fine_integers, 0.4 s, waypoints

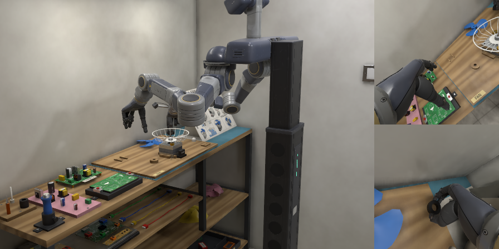R 602 -192 874, 0 0 -100, 63 -77 0, 34, tips 15 22 124, 24 71 125, 7 71 125, -10 43 56, -22 41 51. L 409 335 1040, 0 -1 -100, -98 22 0, 96, tips 15 12 123, 24 -106 124, 6 -106 125, -10 -40 66, -21 -39 59. Base. Camera -680 1646 1476, 52 -82 -24, -84 -53 -2
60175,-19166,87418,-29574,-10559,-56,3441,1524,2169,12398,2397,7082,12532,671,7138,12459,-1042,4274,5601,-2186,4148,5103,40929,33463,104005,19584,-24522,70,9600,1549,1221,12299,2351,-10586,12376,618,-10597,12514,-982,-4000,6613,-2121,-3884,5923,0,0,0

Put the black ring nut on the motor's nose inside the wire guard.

57870,-14688,89081,-28375,-13451,-42,2024,1712,4141,11896,2258,6023,12307,637,6156,12161,-1065,4299,5562,-2113,4072,5184,40936,33462,104003,19762,-24388,86,9600,1546,1215,12301,2343,-10553,12424,649,-10622,12583,-987,-3991,6613,-2092,-3887,5923,-37,16,1
